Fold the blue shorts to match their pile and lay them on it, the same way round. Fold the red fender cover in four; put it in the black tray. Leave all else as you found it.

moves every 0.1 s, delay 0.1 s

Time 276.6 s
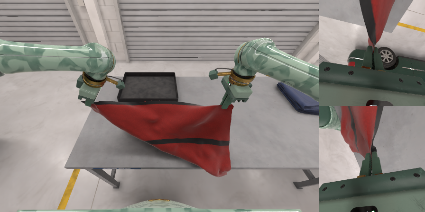C549 R564598336500600500500500600004e615554286 L427593335450587500500500400002e396529297 E500549

R500479499e499478498 L500478499e502477497
R500479499e499478498 L499479500e502477498
R500480500e499478499 L499480500e502478498
R500483499e499481499 L500483499e502481498
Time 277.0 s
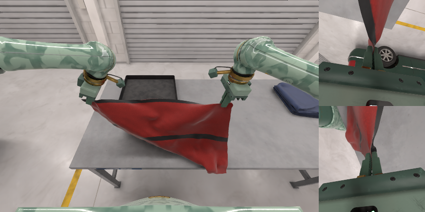C549 R564597338500600500500500600004e615552287 L427593337450587500500500400002e397528298 E500549

R500482499e499482499 L500482500e502481499
R500480500e499480499 L500480500e502480499
R500480500e499479499 L500480499e502480499
R500481499e499480499 L500481499e502480499
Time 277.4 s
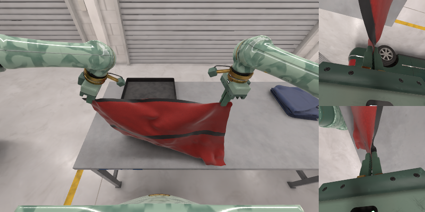C549 R564597339500600500500500600004e614552288 L427593338450587500500500400002e397527299 E500549

R500481499e499480499 L500481499e502480499
R500482500e499480499 L500482499e502480499
R500480500e499479500 L500481500e502479499
R500482499e499481500 L500482500e502481499
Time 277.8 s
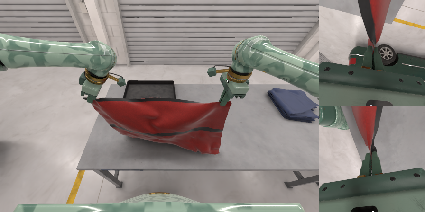C549 R564598340500600500500500600004e614551289 L427594339450587500500500400002e398527299 E500549

R500483499e499482500 L500482499e501482499
R500483500e499482500 L500483499e501482499
R500483500e499482500 L500483500e501482500
R500480499e499480500 L500481500e501480500
